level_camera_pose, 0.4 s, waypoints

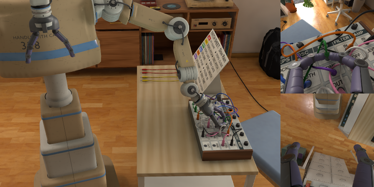R -315 493 951, 0 100 0, 96 0 28, 126, tips 0 -74 146, 0 74 147. L 374 923 1095, 72 65 -22, -31 2 -95, 5, tips 0 11 130, 0 -11 131. Base. Camera 1732, -1 57 82, 100 2 0
R421623488500600500596500528126t500500500i500500500 L593731524572565478469502405005t500500500i500500500 B500500500

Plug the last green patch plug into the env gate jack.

L594733524572566478469502405000t500480485i500529476
